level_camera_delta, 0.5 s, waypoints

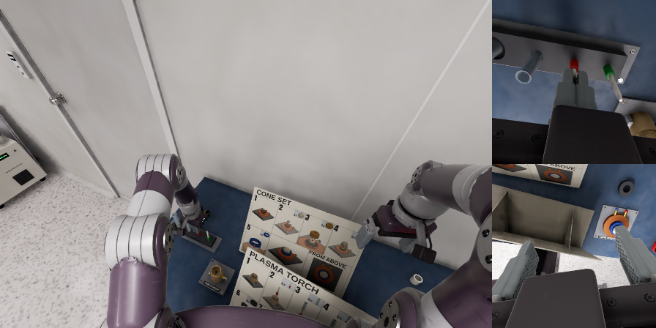R 332 507 246, 0 100 0, 100 0 -8, 94. L -206 836 469, 0 100 1, 90 0 -43, 4. Base. Camera 914, 0 70 72, 100 0 0

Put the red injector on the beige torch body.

R500500500500500500500 L500481499500500500496 B500500500
